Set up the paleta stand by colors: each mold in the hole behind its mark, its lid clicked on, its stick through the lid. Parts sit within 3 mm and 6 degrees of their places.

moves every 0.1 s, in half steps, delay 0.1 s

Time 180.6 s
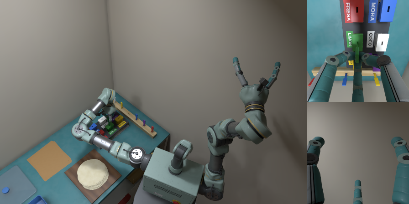C550 R601640408515482597590544494142t500418647i571541647m429541647e588712382 L446840490496600495402497520000t500508645i508494645m495497644e416798433

L503554500t501470476i468528461m527514476
L502552497
L502540497
L501526496500500500500t501470477i468528462m527514477
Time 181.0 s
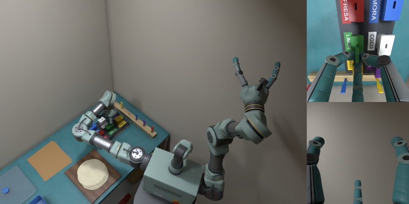C550 R601640408515482597590544494142t500418647i571541647m429541647e588712382 L446848490495600494403497522000t500508645i508494645m495497644e415798433

L501514496
L500504497
hold
Lt501470477i469529462m526513478
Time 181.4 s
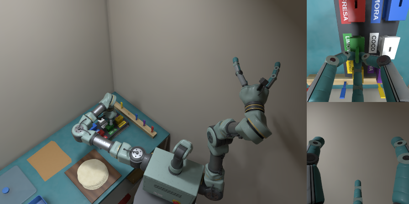C550 R601640408515482597590544494142t500418647i571541647m429541647e588712382 L446852490495600494403497522000t500508645i508494645m495497644e415799432

hold
hold
Lt501471477m526513479
hold
L501498498t501470477
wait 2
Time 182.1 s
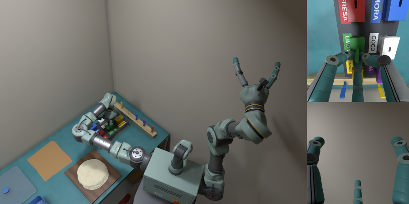C550 R601640408515482597590544494142t500418647i571541647m429541647e588712382 L446852490495600494403497522000t500508645i508494645m495497644e415799432

Lt501484490i480516483m514507491
Lt500501500i499500500m501500500
Lt500501500i501500500m499499500
Lt500502500i502499500m498499500
Lt500503499i503499499m497498499
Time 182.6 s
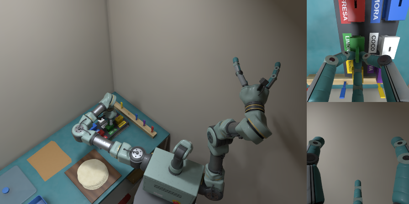C550 R601640408515482597590544494142t500418647i571541647m429541647e588712382 L446852490495600494403497522004t500510646i510493646m494496645e415799433

Lt500507500i506498500m492496501
Lt500508500i507497500m492495501
Lt500505501i504498501m493496502
hold
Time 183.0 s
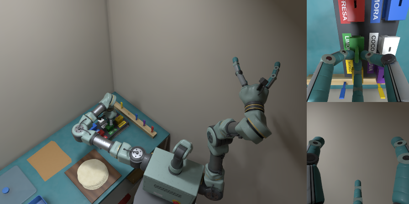C550 R601640408515482597590544494142t500418647i571541647m429541647e588712382 L446852490495600494403497522016t500517645i515491646m488493645e415799433

hold
L502490497
L501478498m499500500
L504460498500504500500
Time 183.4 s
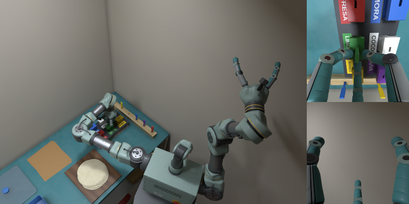C550 R601640408515482597590544494142t500418647i571541647m429541647e588712382 L446852490495600494403497522021t500518646i517490646m485491646e415799432

L510446503500508500500
L525446509500524497500t500502500i501500500m498499500
L549458522500542497500
L570474534499562494500
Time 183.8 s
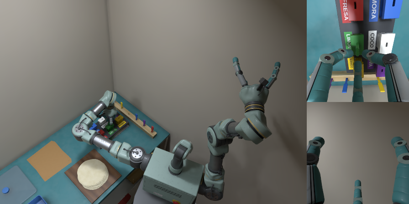C550 R601640408515482597590544494142t500418647i571541647m429541647e588712382 L447846491495600494403497526022t500519646i517490646m484491646e416798434

L584486542499574494500
L591492545499580494500
Re499500502 L593496546502584494500e546486571
L594498545502584494500
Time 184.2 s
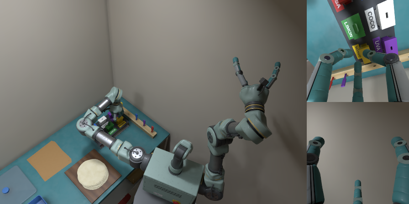C550 R601640408515482597590544494142t500418647i571541647m429541647e588712382 L461843498496600495422500562025t500520646i518490646m482490646e423797447

L594498545502584494500
L594500545502584494500
L594504545502584494500
L591510545504584495500
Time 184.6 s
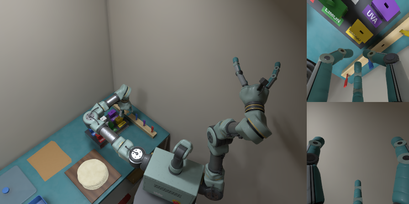C550 R601640408515482597590544494142t500418647i571541647m429541647e588712382 L473843505498600497452501588025t500521646i518490646m482490646e429795455

L588514543502580497500
L578520537502572497500
L567526531502560497500
L549530522502548497500
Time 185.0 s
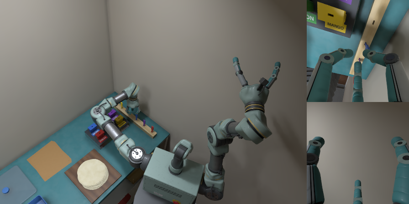C550 R601640408515482597590544494142t500418647i571541647m429541647e587712382 L487845512499600499495501600025t500521646i518490646m482490646e438794464

L532530514503534500500
L518524506503522500500
hold
hold
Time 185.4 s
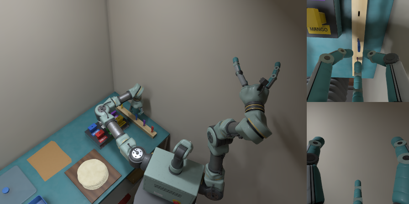C550 R601640408515482597590544494142t500418647i571541647m429541647e587712382 L493850516500600500517500599025t500521646i518490646m482490646e442796468

hold
hold
L500508497
L500520497500498500500
L501534498
